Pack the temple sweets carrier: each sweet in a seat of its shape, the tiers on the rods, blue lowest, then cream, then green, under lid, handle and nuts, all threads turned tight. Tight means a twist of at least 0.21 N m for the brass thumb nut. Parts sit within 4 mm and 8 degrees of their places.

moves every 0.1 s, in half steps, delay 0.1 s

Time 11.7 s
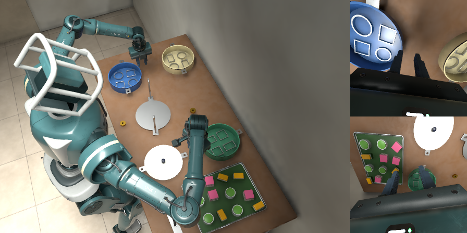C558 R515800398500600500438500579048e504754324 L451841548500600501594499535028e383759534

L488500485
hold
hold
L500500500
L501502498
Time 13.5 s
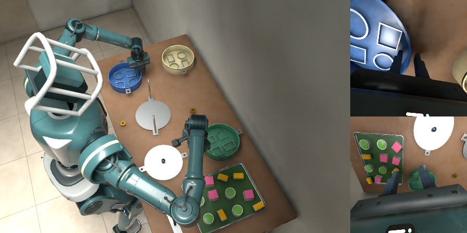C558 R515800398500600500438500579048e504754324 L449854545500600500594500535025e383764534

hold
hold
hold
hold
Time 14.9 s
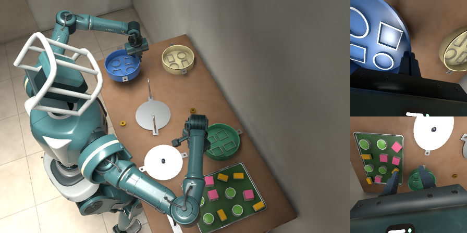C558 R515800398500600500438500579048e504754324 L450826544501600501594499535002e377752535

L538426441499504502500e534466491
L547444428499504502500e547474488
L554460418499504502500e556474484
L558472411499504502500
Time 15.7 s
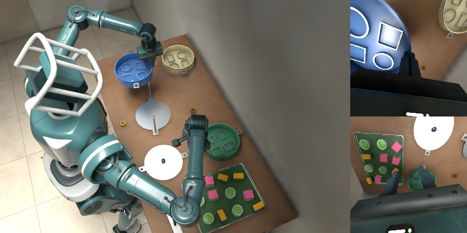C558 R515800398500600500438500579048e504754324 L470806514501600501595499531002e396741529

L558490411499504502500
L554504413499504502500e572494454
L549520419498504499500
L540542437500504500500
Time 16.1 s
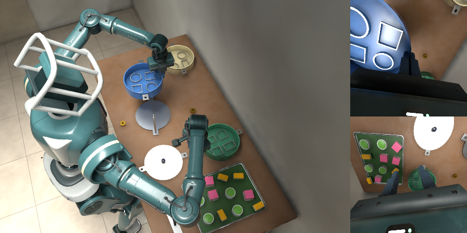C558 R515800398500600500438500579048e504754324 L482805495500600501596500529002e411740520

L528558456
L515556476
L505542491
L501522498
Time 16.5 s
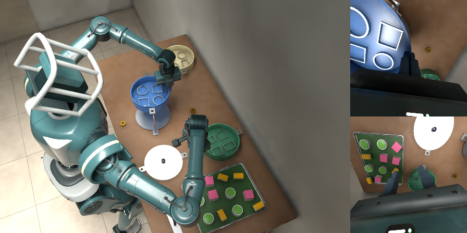C558 R515800398500600500438500579048e504754324 L488815485501600501596499528002e420745514

hold
hold
hold
L497498501498500504500
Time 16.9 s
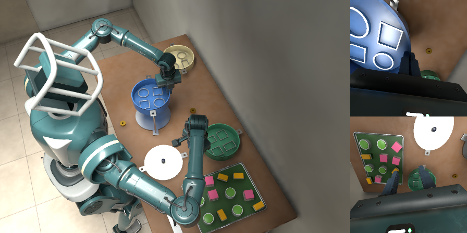C558 R515800398500600500438500579048e504754324 L489818485501600501596499527002e421747514

hold
L497502501498498504500
L498504499501496503500
L497508501501496503500
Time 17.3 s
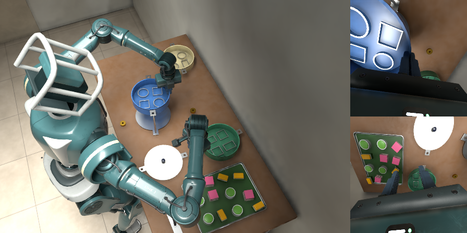C558 R515800398500600500438500579048e504754324 L488819485500600500596500528002e421747514

L498508499
L497510501
L500510500
L500510500
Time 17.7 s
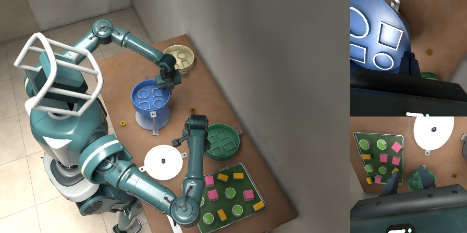C558 R515800398500600500438500579048e504754324 L488821485499600501596500529002e421748514

L500508500
hold
hold
hold
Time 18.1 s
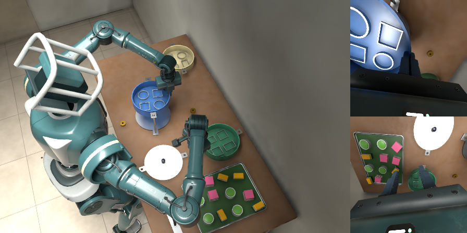C558 R515800398500600500438500579048e504754324 L488823485499600501596500529002e421749514

hold
hold
L498498499
hold
L498498499
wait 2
L498518499
L498540499
L498562499
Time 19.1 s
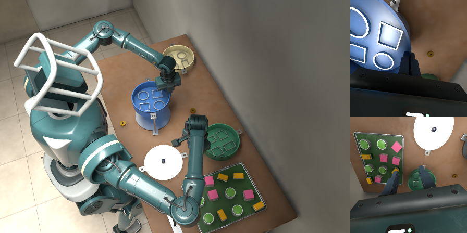C558 R515800398500600500438500579048e504754324 L488825485499600501596500529002e421750514

L500568500
L498572499
L500570500
L498568499
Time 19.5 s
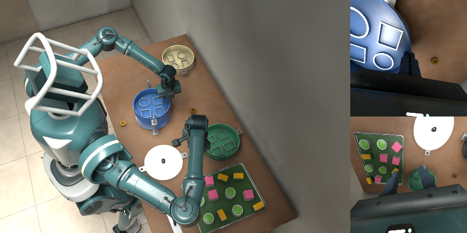C558 R515800398500600500438500579048e504754324 L488840485499600500596500529002e423758513

L500562500499498502500
L500546500
L498528499
L498510499
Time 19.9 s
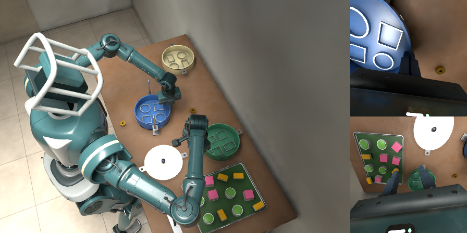C558 R515800398500600500438500579048e504754324 L488852485499600500595501530002e425766511

hold
hold
L498500499500500500526
hold
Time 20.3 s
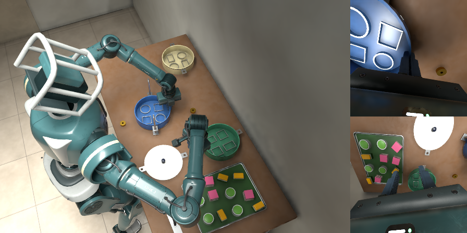C558 R515800398500600500438500579048e504754324 L488852485499600500595500530004e425767511

hold
hold
hold
hold
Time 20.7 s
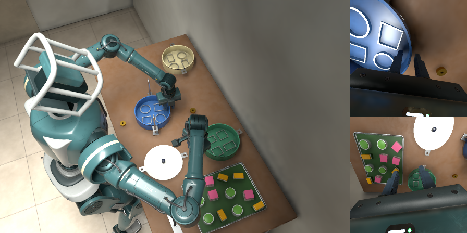C558 R515800398500600500438500579048e504754324 L488852485499600500595500530028e425766511

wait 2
R501512489500508500506 L500482500
R502528479500516500500 L500460500
R506548463500526500500 L502432501e495454509
R507560452500532500500 L500414500
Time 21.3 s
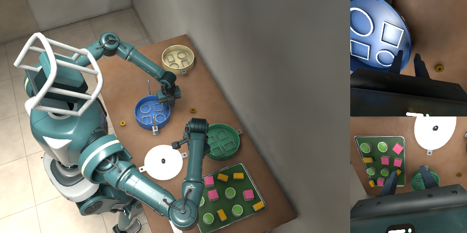C558 R516804395500600500444500583054e502755322 L488847485500600500595500530028e424764512

R506568445500538500500 L496402503
R507570443501540498500 L487404507
R509568444501540498500 L476408517
R508570446500538500500 L461414527
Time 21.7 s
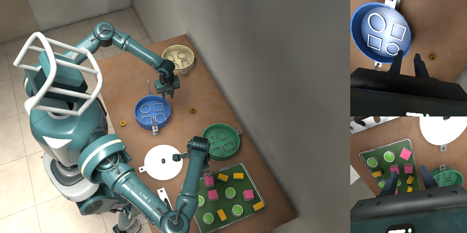C558 R518818384500600501469499595054e495758314 L486827486500600501595500530028e421753515

R508570446500540500500 L444428538
R507570443498540499500 L430444547
R509566444499538497500 L418464554
R507562447501536498500e476506481 L413478558e405480543
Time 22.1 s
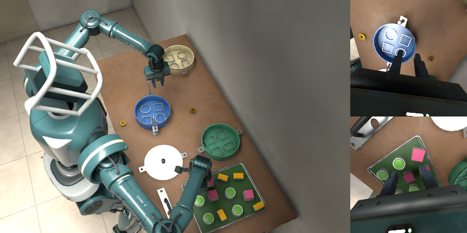C558 R519833372500600500497500600054e488759307 L474813494500600501595500530028e409744523

R505548460500528500500e482506486 L410488559e401490538
R504532475500518500500 L409490561e399498533
R502516488500508500500 L409492561e396498527
L408492560
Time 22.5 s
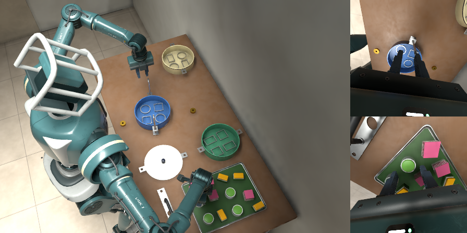C558 R521842365500600501515499599054e485760305 L455810507500600500595500530028e388741531

L409492558
L409492561
L409492561
L409490561
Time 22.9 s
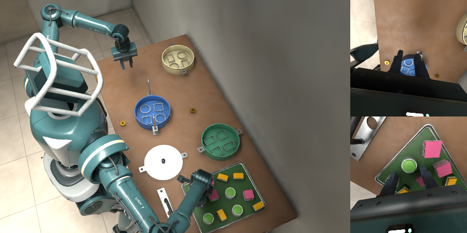C558 R521843365500600501516499599054e485760304 L436808519500600500595500530028e365743534

L409490561500500500500
L410490559
L413492558
L420492553
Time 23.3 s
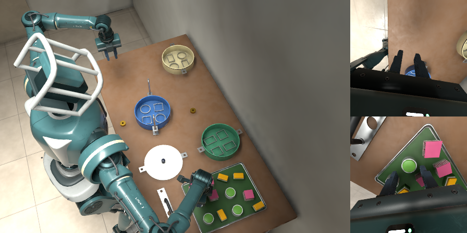C558 R521843365500600501516499599054e485760304 L417806532500600500595500530028e343749531

L437494542
L458496528
L479498514
hold
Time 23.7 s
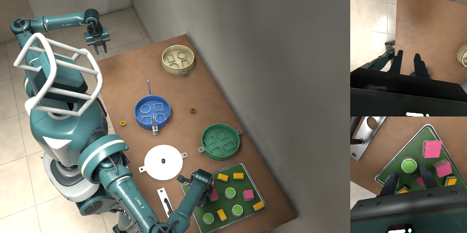C558 R521843365500600501516499599054e485760304 L405805539500600500595500530028e331755526

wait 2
L500500500
R500502500
R500516500
R502530501
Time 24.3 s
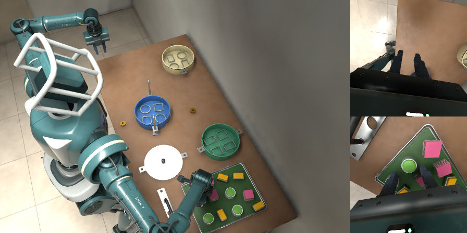C558 R521843365500600501515499599054e485760305 L405805539500600500595500530028e331755525

R501540503
R499544502
R500540500
R501532498
